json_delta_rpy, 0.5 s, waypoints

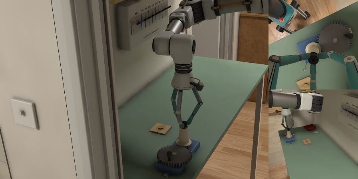R 448 1 126, 0 0 -100, 99 11 0, 20, tips 0 -15 199, 14 8 199, -15 8 199. Base. Camera 562 1262 844, 4 -91 -42, -100 -2 -6

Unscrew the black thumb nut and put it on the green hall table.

{"arm": {"position": {"x": 0.7, "y": -0.1, "z": 0.0}, "rotation": {"roll": -0.3, "pitch": -0.2, "yaw": 47.3}, "grip": 0.03, "thumb": {"thumb_x": 0.0, "thumb_y": 14.6, "thumb_z": -4.8}, "index": {"index_x": -18.1, "index_y": -11.1, "index_z": -7.0}, "middle": {"middle_x": 19.8, "middle_y": -9.2, "middle_z": -7.0}}, "base": {"forward": 0.1, "left": 0.0, "turn_left": 0.0}}
